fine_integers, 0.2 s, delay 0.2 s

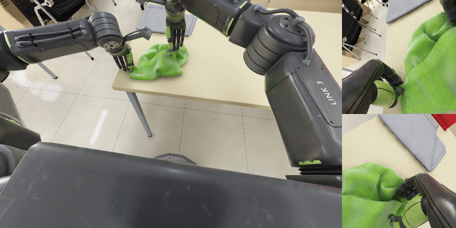R 569 84 51, -34 -4 -94, 94 10 -34, 46, tips 15 16 124, 21 77 126, 4 77 125, -13 79 122, -28 80 109. L 474 237 16, -10 -5 -99, -92 -37 11, 0, tips 15 -45 122, 20 -58 125, 4 -58 125, -13 -53 121, -28 -55 109. Base. Head 9 63. Camera 84 11 425, 45 7 -89, 15 -99 0
56921,8351,5065,-19285,-21480,3770,4599,1501,1647,12411,2089,7747,12550,373,7746,12521,-1263,7864,12165,-2800,8044,10869,47421,23693,1571,25229,-17027,-915,0,1539,-4466,12167,1965,-5826,12522,395,-5819,12486,-1270,-5297,12148,-2785,-5542,10948,0,0,0,1491,11012

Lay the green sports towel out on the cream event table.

56860,8415,4604,-19254,-21434,3861,4564,1485,1628,12409,2095,7804,12548,371,7737,12523,-1261,7874,12166,-2796,8106,10873,47212,23839,1058,25207,-16987,-1077,0,1962,-7366,10563,1928,-3726,11620,491,-4913,12082,-1270,-5321,12148,-2785,-5442,10948,-4,-4,4,1496,11009
